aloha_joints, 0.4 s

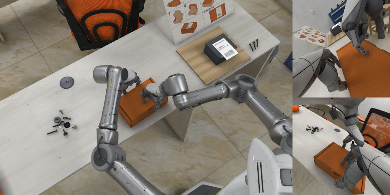R joints 58 28 -51 114 45 -90 72, 607 42 89, -17 21 -96, 96 24 -11, 31, tips 13 18 134, 16 84 135, 7 47 80, -11 43 72. L joints 66 27 -40 69 87 -80 -40, 740 60 55, -5 0 -100, -10 99 0, 30, tips 13 -18 134, 17 -83 135, 7 -47 80, -11 -44 71. Torso joints 575. Base. Camera 95 367 1302, 40 -24 -88, -53 -85 -1
[1.145, 0.479, -0.692, 1.196, 1.510, -1.402, -0.704, 0.29, 0.013, -0.018, 0.134, 0.017, -0.083, 0.135, 0.007, -0.047, 0.080, -0.011, -0.044, 0.071, 1.011, 0.482, -0.893, 1.988, 0.778, -1.563, 1.253, 0.30, 0.013, 0.018, 0.134, 0.016, 0.084, 0.135, 0.007, 0.047, 0.080, -0.011, 0.043, 0.072, 0.575, 0.000, 0.000, 0.000]

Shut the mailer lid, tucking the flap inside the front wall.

[1.145, 0.478, -0.692, 1.192, 1.511, -1.403, -0.707, 0.29, 0.013, -0.018, 0.134, 0.017, -0.083, 0.135, 0.007, -0.047, 0.080, -0.011, -0.044, 0.071, 1.006, 0.477, -0.894, 1.971, 0.790, -1.558, 1.246, 0.30, 0.013, 0.018, 0.134, 0.016, 0.083, 0.135, 0.007, 0.047, 0.080, -0.011, 0.043, 0.072, 0.575, 0.000, 0.000, 0.000]
